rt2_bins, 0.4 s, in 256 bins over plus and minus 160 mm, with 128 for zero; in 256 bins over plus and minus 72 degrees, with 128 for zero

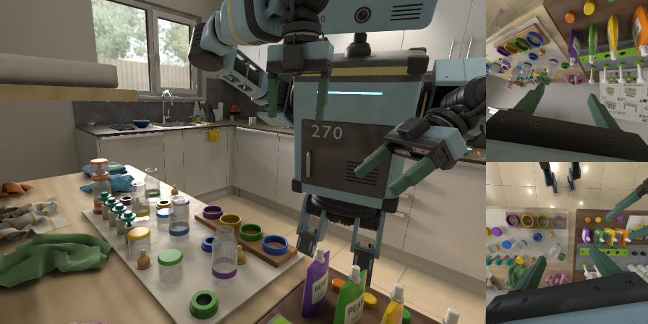R 427 -42 353, 0 0 -100, -1 100 0, 83. L 418 116 249, 50 -58 -64, 76 65 1, 82. Base. Camera 907 128 380, -83 -49 -25, -51 86 3

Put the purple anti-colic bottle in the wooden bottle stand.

0 160 102 69 128 129 130 93 109 56 100 125 125 119 81 128 128 128
